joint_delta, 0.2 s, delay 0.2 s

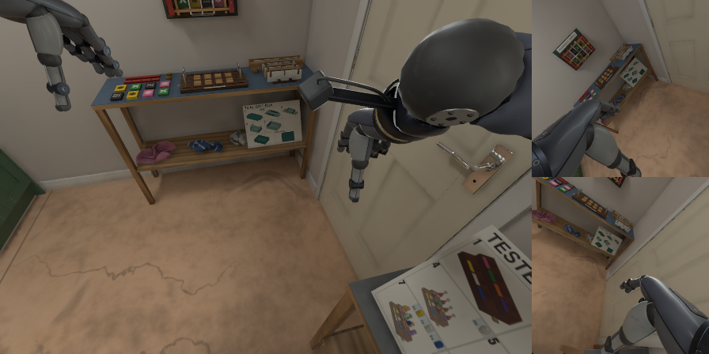R joints 109 39 -80 128 79 -98 88, 432 -94 358, 0 0 -100, 100 0 0, 96, tips 15 -12 123, 23 106 124, 6 106 125, -10 40 66, -21 39 60. L joints 104 67 -54 113 88 -107 43, 442 320 475, 0 0 -100, -100 0 0, 96, tips 15 12 123, 21 -106 124, 4 -106 125, -13 -107 122, -28 -104 102. Torso joints 711. Base. Head 7 45. Camera 133 11 624, 70 9 -71, 13 -99 0

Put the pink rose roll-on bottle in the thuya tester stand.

R499505500502499501498500t500500500i499500500m499500500r500500500l501499501 L501497500501499499504500 B499500447
